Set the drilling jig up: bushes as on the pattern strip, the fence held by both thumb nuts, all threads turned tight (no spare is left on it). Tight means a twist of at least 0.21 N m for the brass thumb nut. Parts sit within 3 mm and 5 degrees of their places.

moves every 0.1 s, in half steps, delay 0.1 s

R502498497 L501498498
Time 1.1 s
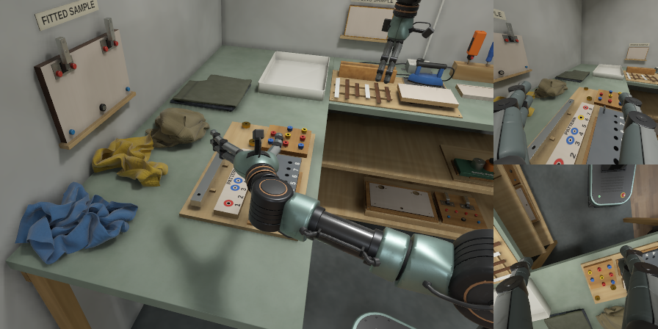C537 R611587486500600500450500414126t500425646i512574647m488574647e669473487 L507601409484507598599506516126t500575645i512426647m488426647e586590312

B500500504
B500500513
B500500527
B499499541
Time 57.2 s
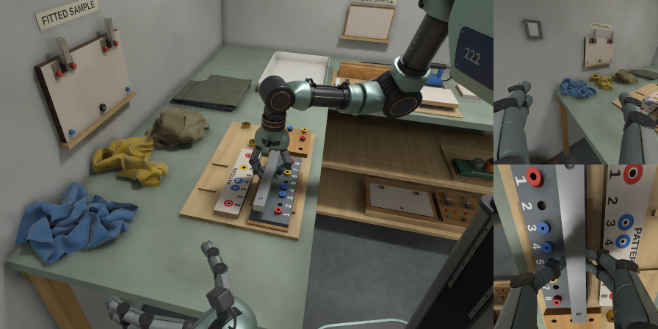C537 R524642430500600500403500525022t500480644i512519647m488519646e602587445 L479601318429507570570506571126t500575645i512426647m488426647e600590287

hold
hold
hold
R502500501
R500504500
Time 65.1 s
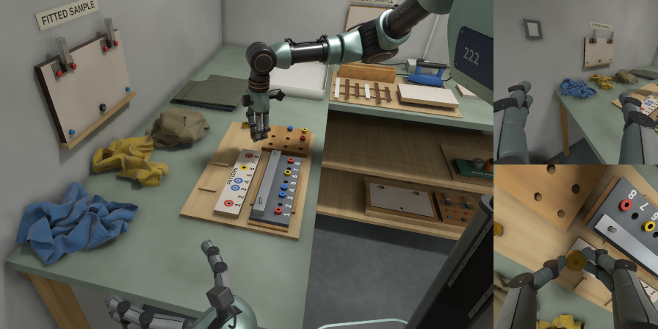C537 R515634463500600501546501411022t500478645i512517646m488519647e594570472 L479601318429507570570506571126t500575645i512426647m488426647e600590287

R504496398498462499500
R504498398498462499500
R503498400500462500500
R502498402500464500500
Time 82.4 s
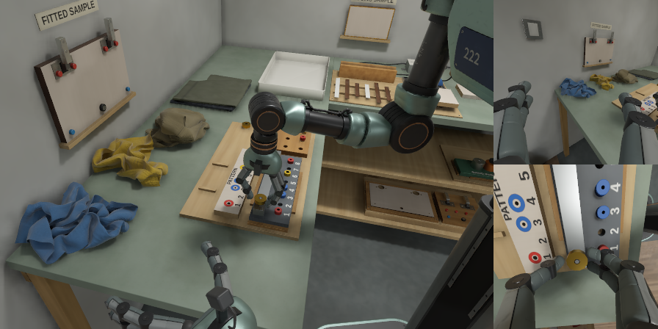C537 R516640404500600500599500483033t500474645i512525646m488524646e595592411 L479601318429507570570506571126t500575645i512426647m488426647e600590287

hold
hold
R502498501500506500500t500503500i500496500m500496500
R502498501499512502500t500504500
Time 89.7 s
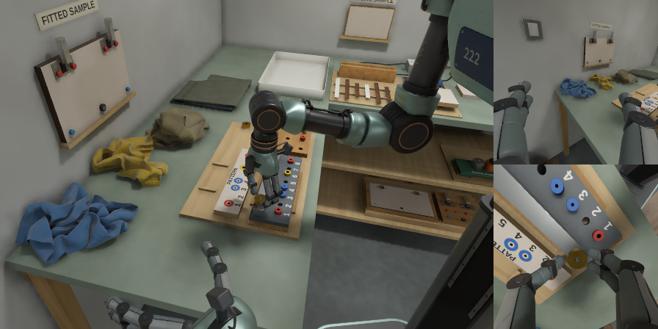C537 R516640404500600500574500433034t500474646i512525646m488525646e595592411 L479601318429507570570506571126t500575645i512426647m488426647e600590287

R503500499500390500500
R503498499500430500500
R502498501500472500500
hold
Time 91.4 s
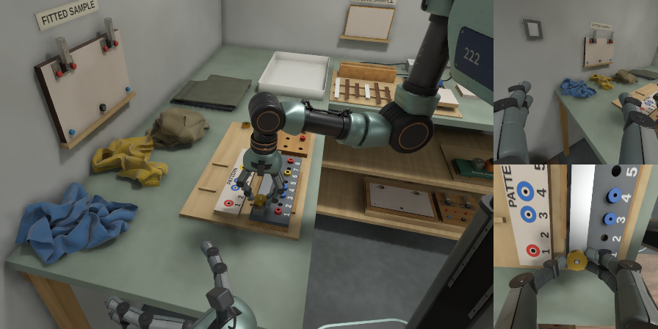C537 R516640404500600500598500482026t500478646i512521646m488522646e595592411 L479601318429507570570506571126t500575645i512426647m488426647e600590287

R502498501499566502500t500503499m500498500
R502500501500596500500t500506498i500497499m500496499
R502500501500612500500t500508497i500495498m500494498
R502498501500614500500t500505498i500497499m500496499
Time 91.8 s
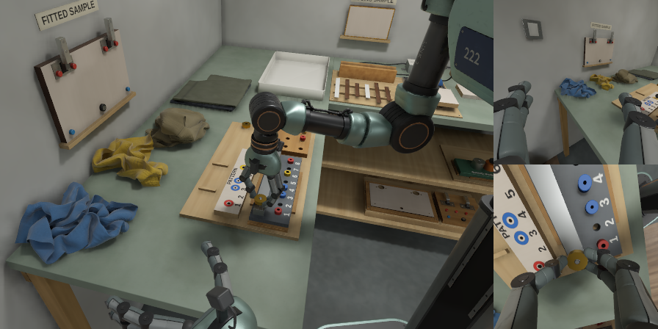C537 R517640404500600500571500429023t500480645i512520646m488521646e595592412 L479601318429507570570506571126t500575645i512426647m488426647e600590287

R502498501500612500500
R502498501500614500500
R502498501500614500500i500496499m500496499
R502498501500614500500t500505498
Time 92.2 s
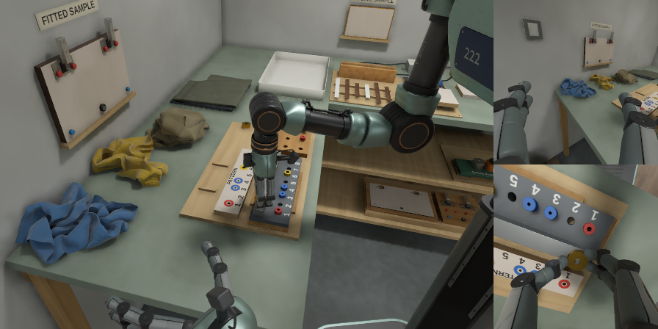C537 R517640404500600500498500400023t500480645i512520646m488521646e595592412 L479601318429507570570506571126t500575645i512426647m488426647e600590287

R502498501500616500500t500506498i500495498m500495498
R502498501502616501500
R500498500502616501500
R500498500500614500500
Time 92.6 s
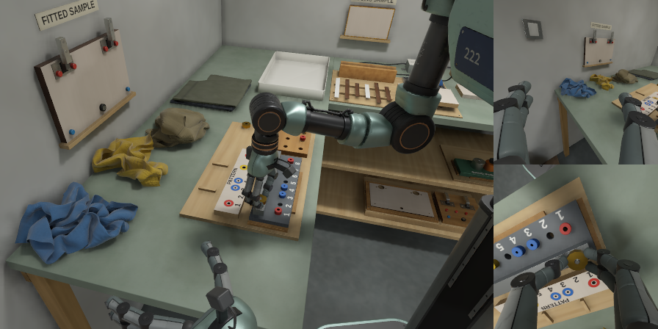C537 R517640404501600501425501434023t500480645i512519646m488521646e596592411 L479601318429507570570506571126t500575645i512426647m488426647e600590287

R502498501499612502500t500507498
R502498501500614500500
R500498500500616500500
R499498502502614501500
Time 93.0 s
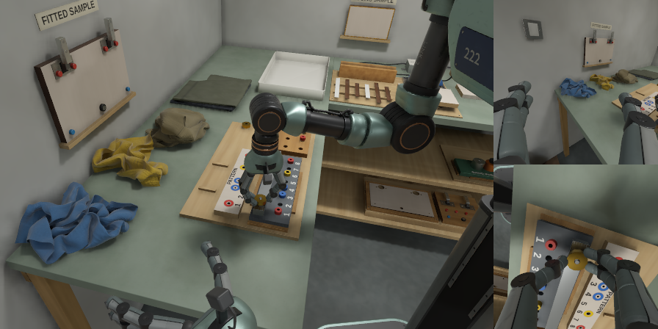C537 R517641403501600500400501509023t500480645i512519646m488521646e595592411 L479601318429507570570506571126t500575645i512426647m488426647e600590287

R501498503502614501500
R501498503500616500500
R501498503500614500500
R501498503500616500500
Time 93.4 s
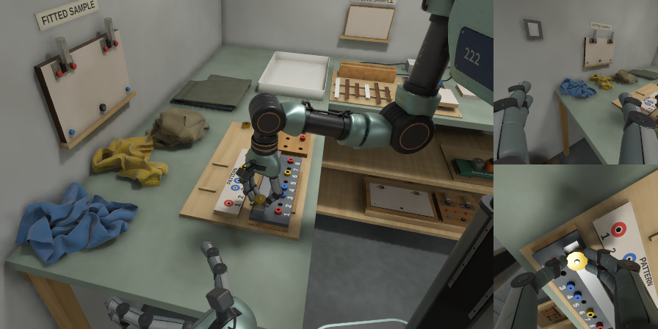C537 R517641403501600500439501579023t500480645i512519646m488521646e595592411 L479601318429507570570505571126t500575645i512426647m488426647e600590287

R501498503502614501500
R501498503502616501500
R501498503500614500500
R501498503500616500500
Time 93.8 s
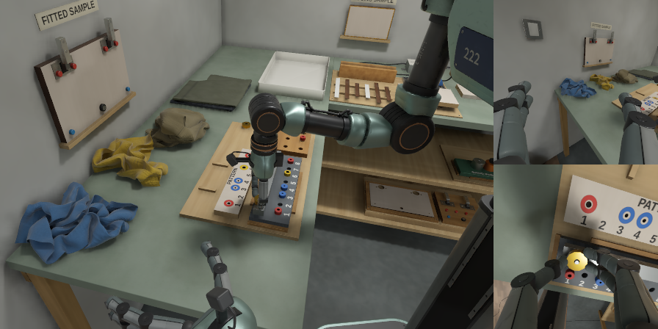C537 R517641403500600500515500599023t500480645i512519646m488521646e595592411 L479601318429507570570505571126t500575645i512426647m488426647e600590287

R501498503500614500500
R501498503500614500500
R502498504500616500500
R503498502500608500500
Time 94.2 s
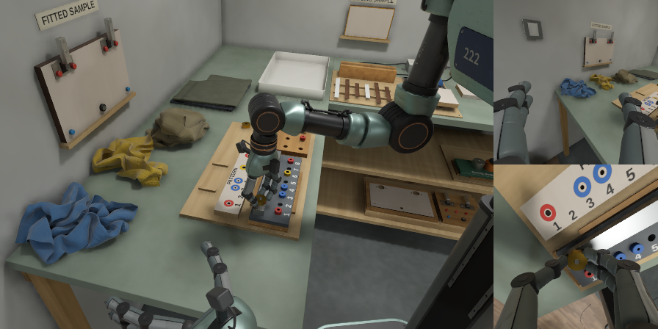C537 R516641403500600499582501557023t500480645i512519646m488521646e595592412 L479601318429507570570506571126t500575645i512426647m488426647e600590287

R502498501500570500500
hold
hold
hold
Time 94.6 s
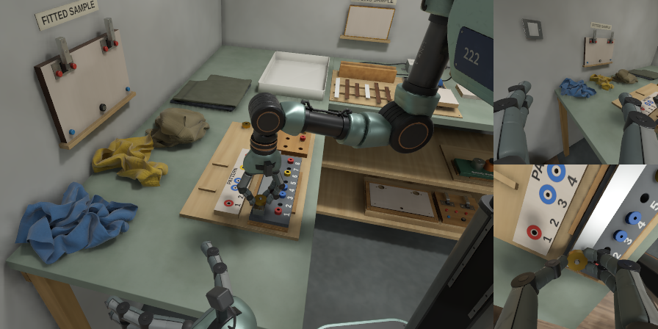C537 R516641404500600499596500529023t500480645i512519646m488521646e595592412 L479601318429507570570506571126t500575645i512426647m488426647e600590287

R502498501500496500500t500503499i500498500m500498500
R503496499500484500500t500499500i500499500m500499500
R503494499500446500500t500498500i500501500m500501500
R503494499500408500500t500497500i500503500m500503500
R503496499502388501500t500497500i500504500m500504500
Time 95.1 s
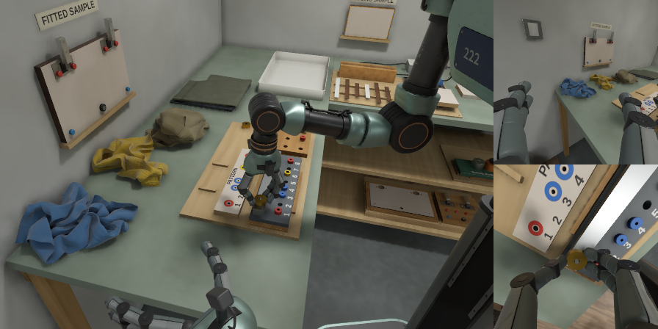C537 R517640403500600499585500552026t500478645i512520646m488522646e595592411 L479601318429507570570506571126t500575645i512426647m488426647e600590287

R503498499500382500500i500503500m500503500
R504498500500382500500i500501500m500500499
R504498500500386500500t500498500i500501500m500499500
R504498500500384500500m500500501
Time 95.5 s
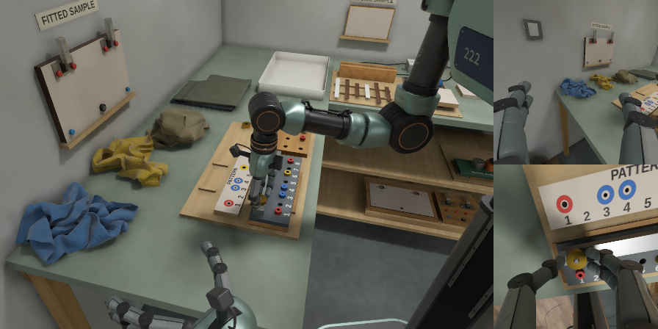C537 R517640403500600500519500598031t500476646i512523646m488524646e595592411 L479601318429507570570506571126t500575645i512426647m488426647e600590287

R503498499500384500500i500501500m500501501
R502498501500382500500
R502498501500382500500i500501500
R503498502500384500500
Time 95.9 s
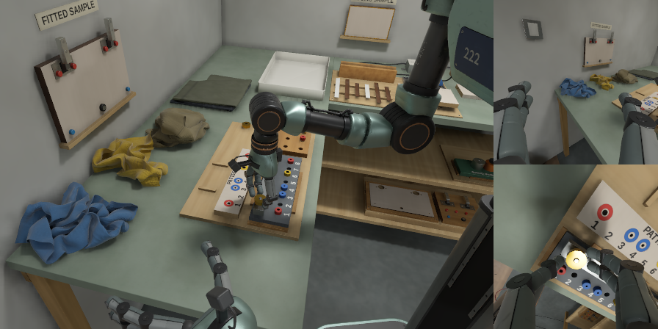C537 R517640403500600500440500580033t500474646i512524646m488525647e595592411 L479601318429507570570506571126t500575645i512426647m488426647e600590287

R503498502498382499500
R503498502498384499500
R502498501500382500500
R502500501500386500500
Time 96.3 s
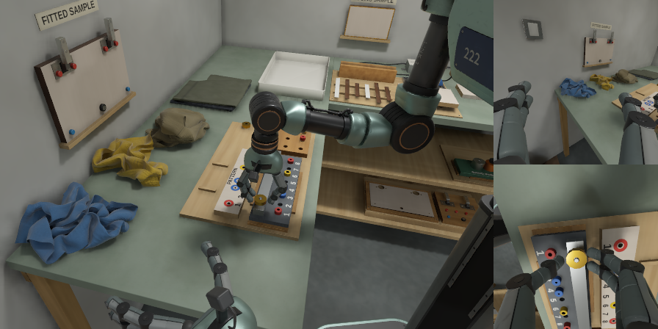C537 R517640404501600500400501509034t500474646i512525646m488525647e595592411 L479601318429507570570506571126t500575645i512426647m488426647e600590287

R502500501500386500500
R501498503500384500500
R501498503500382500500
R501498503500384500500
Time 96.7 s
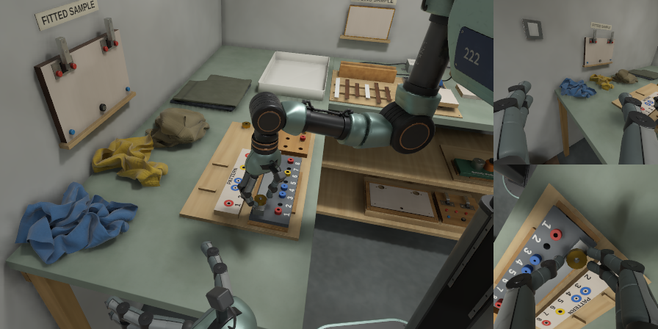C537 R517640404500600501426501433034t500474646i512525646m488525647e596592411 L479601318429507570570506571126t500575645i512426647m488426647e600590287

R502498501500384500500
R500498500500384500500
R500498500500384500500
R500500500500384500500
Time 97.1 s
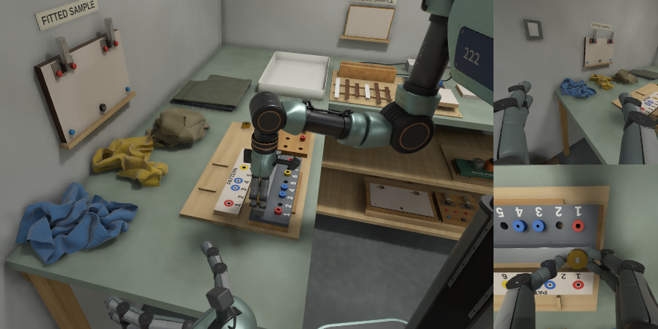C537 R517640404500600501501501400034t500474646i512525646m488525647e595592411 L479601318429507570570506571126t500575645i512426647m488426647e600590287

R500500500500386500500
R500502500500384500500
R500500500500384500500
R503500499500384500500
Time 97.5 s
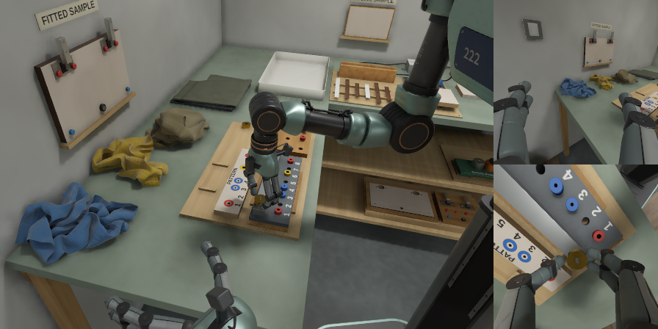C537 R516640404500600500574500432034t500474646i512525646m488525647e595592411 L479601318429507570570506571126t500575645i512426647m488426647e600590287

R503500499500390500500
R503500499500428500500
R503498499500470500500
hold
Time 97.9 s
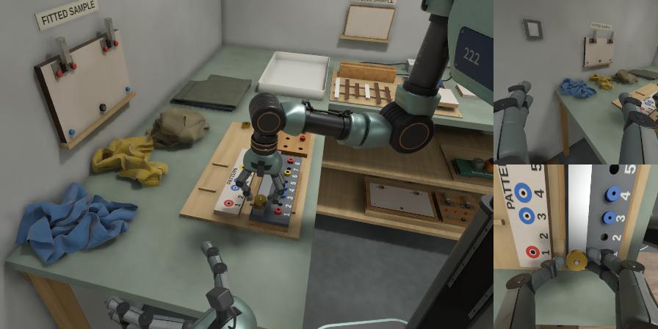C537 R517641404500600500599500488034t500474646i512525646m488525647e595592411 L479601318429507570570506571126t500575645i512426647m488426647e600590287

hold
R502500501500504500500t500504500i500497500m500496500
R502500501500510500500t500505500i500496500m500495500
R502498501500520500500t500505500m500495500
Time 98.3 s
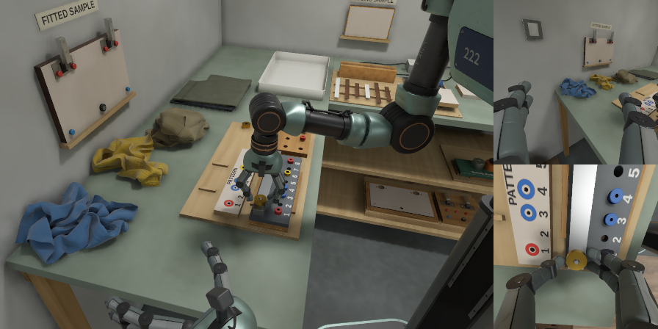C537 R517641404500600500599500487031t500476646i512524646m488523647e595592411 L479601318429507570570506571126t500575645i512426647m488426647e600590287

R502498501500534500500t500504500i500496500m500496500
R502498501500560500500t500502499i500499500m500498499
R502498501499584502500t500505498i500498499m500495498
R502498501499598502500t500508497i500496499m500493498
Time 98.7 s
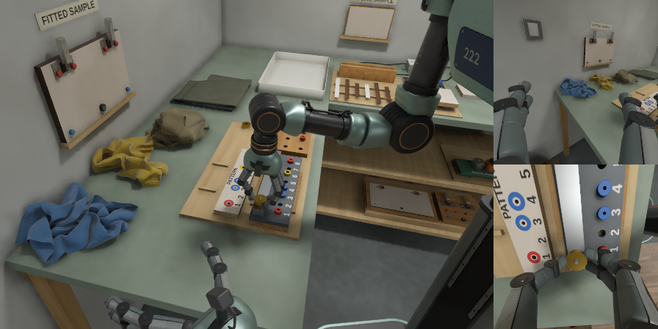C537 R517641404500600500590500456025t500479646i512520646m488521647e596592411 L479601318429507570570506571126t500575645i512426647m488426647e600590287

R503498502500602500500t500506498m500495499
R503498502500602500500i500497499
R502498501500600500500
R502498501500600500500
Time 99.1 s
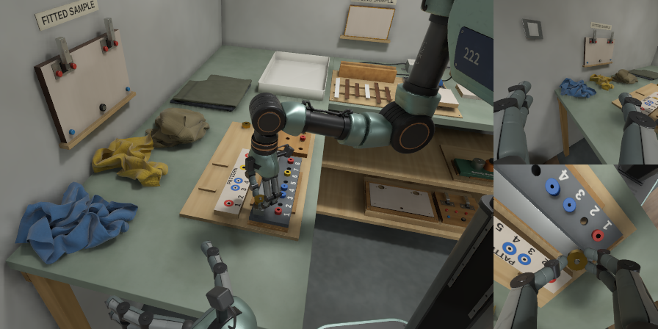C537 R517641404500600500539500408023t500480645i512520646m488520647e596592411 L479601318429507570570506571126t500575645i512426647m488426647e600590287

R502498501500602500500
R502498501500600500500
R502498501500600500500
R502498501500600500500
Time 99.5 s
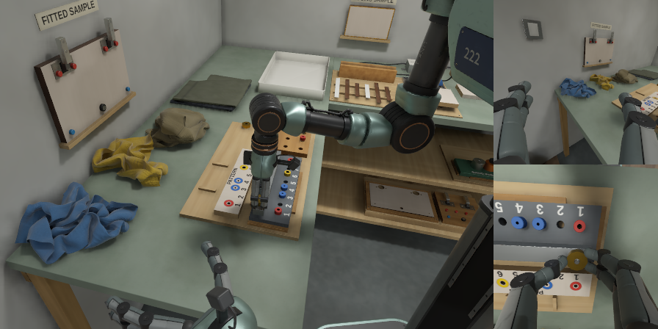C537 R517641404500600500468500405023t500480645i512520646m488520647e596592411 L479601318429507570570506571126t500575645i512426647m488426647e600590287

R502498501500598500500
R502496501500586500500i500496499m500494498
R502496501500574500500t500507498i500495499
R502498501502568501500m500493498
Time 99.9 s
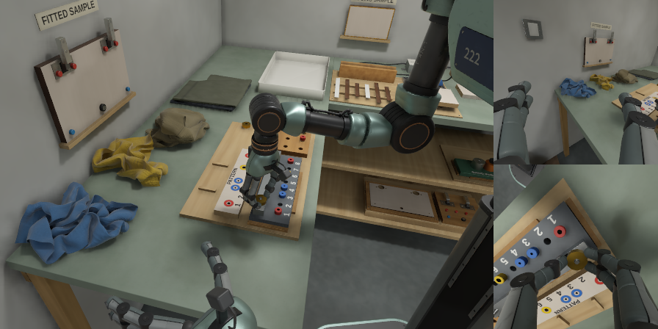C537 R517641404501600500417501444023t500480645i512520646m488520647e596592411 L479601318429507570570506571126t500575645i512426647m488426647e600590287

R502498501502566501500
R502496501500566500500
R502498501500568500500m500494498
R502498501500566500500t500506498m500495499
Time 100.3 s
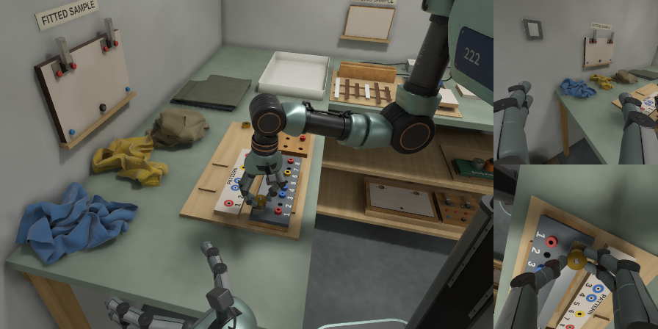C537 R517641404501600500401501488023t500480645i512520646m488519646e595592411 L479601318429507570570506571126t500575645i512426647m488426647e600590287

R502498501499566502500t500507497m500494498
R502496501499566502500t500508497
R502496501500566500500
R502498501500568500500
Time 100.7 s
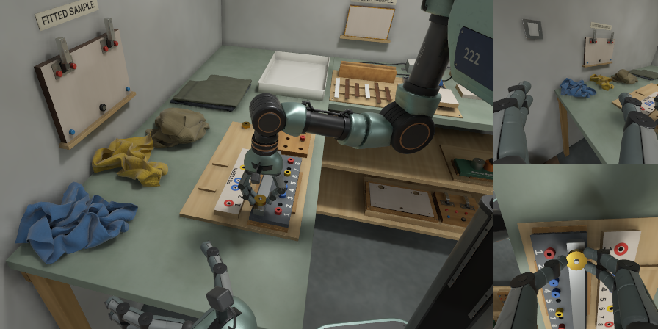C537 R517641403500600500406500535023t500480645i512520646m488519646e596592411 L479601318429507570570506571126t500575645i512426647m488426647e600590287

R502498501500566500500
R502496501500566500500
R502496501500566500500t500505499i500497499m500496499
R502498501500566500500t500506499
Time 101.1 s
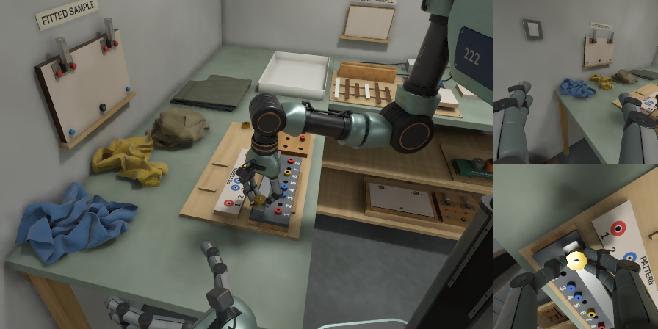C537 R517641403501600500433501574023t500480645i512520646m488519646e596592411 L479601318429507570570506571126t500575645i512426647m488426647e600590287

R502498501500500500500t500507498i500496499m500495499
Rm500496499
Ri500494498
Rm500498499
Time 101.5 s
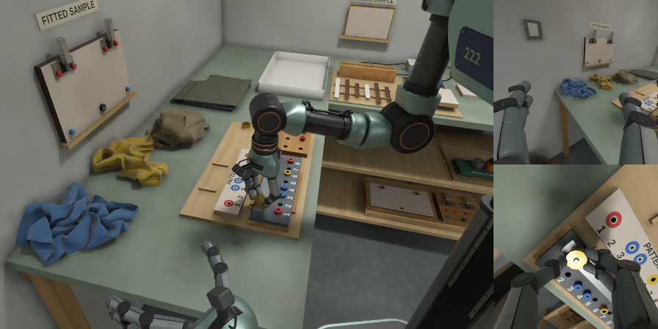C537 R517641404501600500437501578023t500479646i512521646m488517646e595592411 L480601318429507570570506571126t500575645i512426647m488426647e600590287

hold
hold
R500498500500502500500t500516494i500488496m500491497
R500498500500506500500t500525488i500480492m500484493
R500500500499516502500t500528486i500478491m500481492
